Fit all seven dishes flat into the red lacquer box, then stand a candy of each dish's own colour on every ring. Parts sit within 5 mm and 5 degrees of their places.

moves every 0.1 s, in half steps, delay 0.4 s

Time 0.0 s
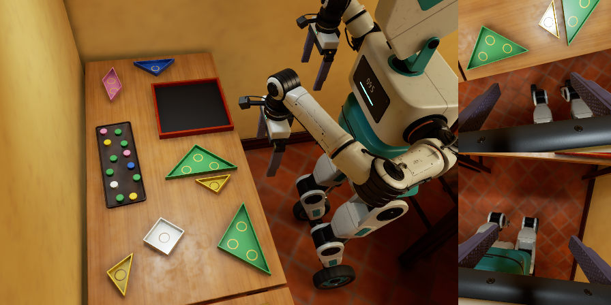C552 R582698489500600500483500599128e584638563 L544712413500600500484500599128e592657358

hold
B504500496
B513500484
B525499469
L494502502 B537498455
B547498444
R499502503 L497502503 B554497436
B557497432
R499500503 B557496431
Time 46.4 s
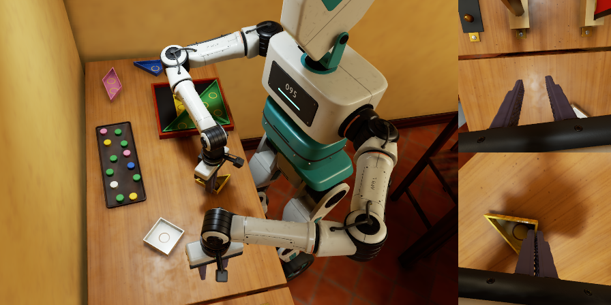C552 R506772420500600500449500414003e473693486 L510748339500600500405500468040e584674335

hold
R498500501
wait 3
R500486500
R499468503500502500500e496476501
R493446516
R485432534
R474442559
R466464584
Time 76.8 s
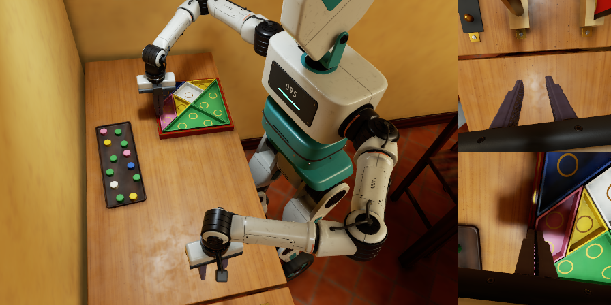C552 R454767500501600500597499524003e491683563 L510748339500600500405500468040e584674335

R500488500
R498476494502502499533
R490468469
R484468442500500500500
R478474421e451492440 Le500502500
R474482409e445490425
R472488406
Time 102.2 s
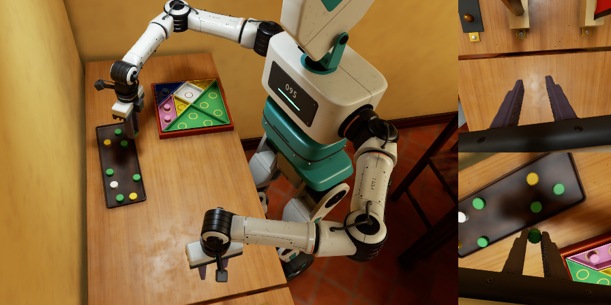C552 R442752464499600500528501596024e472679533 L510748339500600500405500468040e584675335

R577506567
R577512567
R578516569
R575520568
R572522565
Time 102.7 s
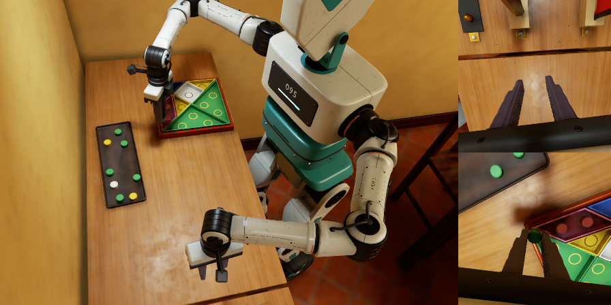C552 R463752483499600500528501596024e484679555 L510748339500600500405500468040e584675335

R561530554
R545538540
R526542522
R509542507500500500500
R500534500
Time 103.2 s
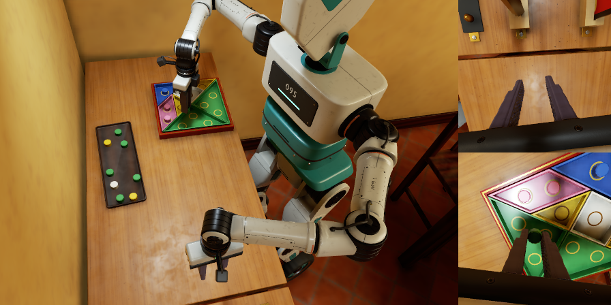C552 R483758500500600500528500596024e502682573 L510748339500600500405500468040e584675335

R500522500
R500512500
R500506500500500500510
R500502500500500500506
hold
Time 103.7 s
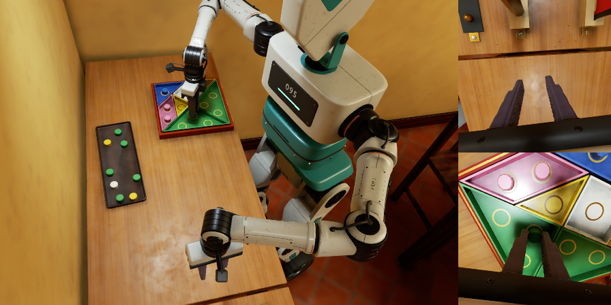C552 R486767503500600500528500596024e504682574 L510748339500600500405500468040e584674335

hold
R500500500
hold
hold
hold
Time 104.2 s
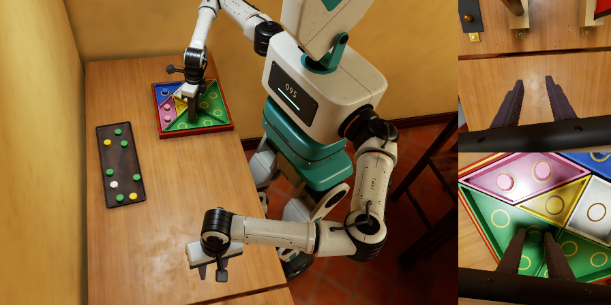C552 R486768503500600500528500596030e503682574 L510748339500600500405500468040e584674335

hold
R500488500
R497474497500500500506
R487466477501498502500
R474464454501496504500
R461472431502496506500
R453480415502494506500e417490423 Le498500501
R450484410501492508500e420486413
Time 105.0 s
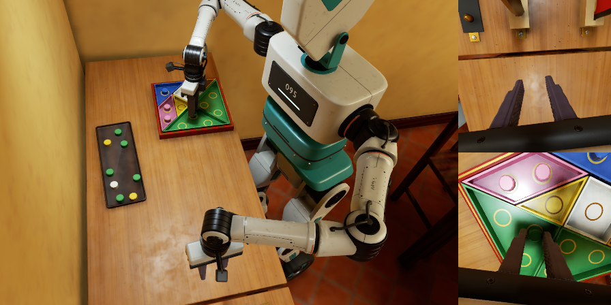C552 R485763501499600500527500596030e502682573 L510748340500600500405500468040e584674335

R450486410501492508500e433486410
R452490409501494508500
R450490408499494509500
R450492410499492509500
R449494411501492508500
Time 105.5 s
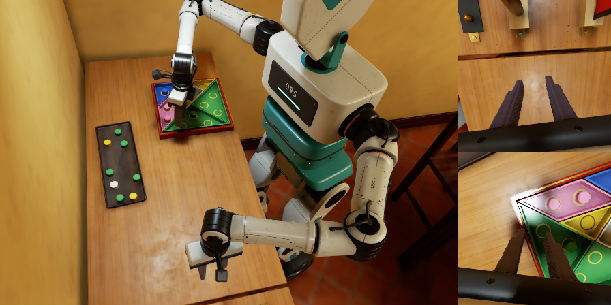C552 R473757479493600502521499598036e481680552 L510748339500600500405500468040e584675335

R449496411501492508500
R450498408500492511500e481494411
R448502409500492511500e487494411
R449506411499492509500
R449510411499494509500
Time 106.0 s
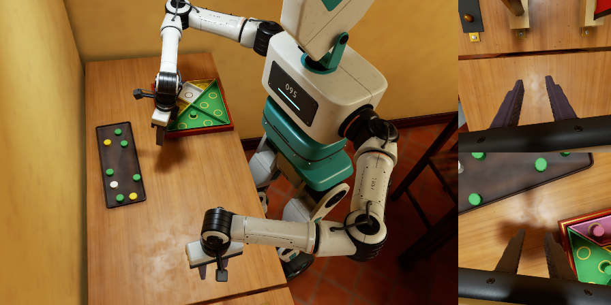C552 R460755456487599503516499599036e472679531 L510748339500600500405500468040e584675335

R449512411499494509500
R449514411497492510500
R449518411498492511500
R451520416500492511500
R458520424499492509500
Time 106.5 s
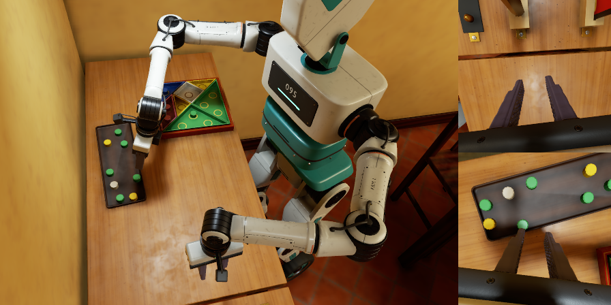C552 R446757431479598503509499600036e468679505 L510748339500600500405500468040e584675335

R470522449
R482522475498498505500
R490514491
hold
R498502501
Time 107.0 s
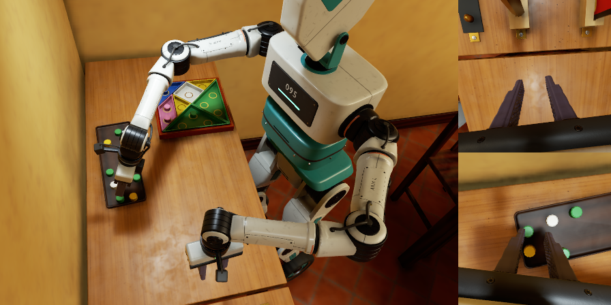C552 R434762407472596501503499600036e475684477 L510748339500600500405500468040e584675335

hold
hold
hold
R501512502
R501524502
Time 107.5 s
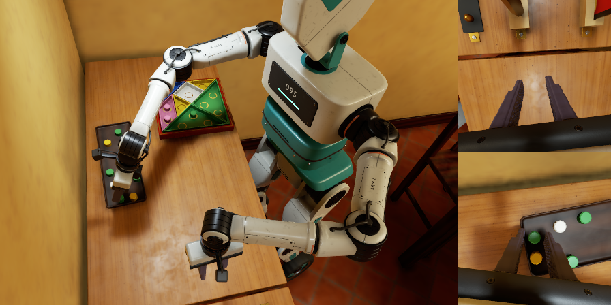C552 R432764406471596500502500600036e476686476 L510748339500600500405500468040e584675335

R501528502
R500524500
R500514500
hold
hold
R500500500500500500464
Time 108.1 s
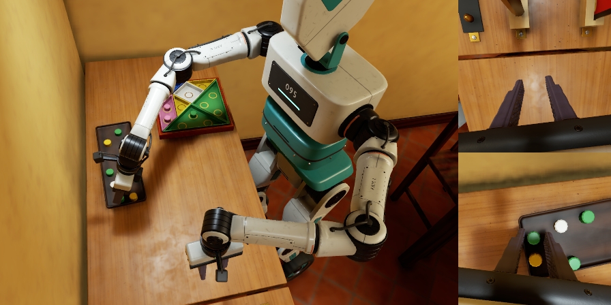C552 R433769407471596501502500600036e476688476 L510748339500600500405500468040e584675335

hold
hold
hold
hold
hold
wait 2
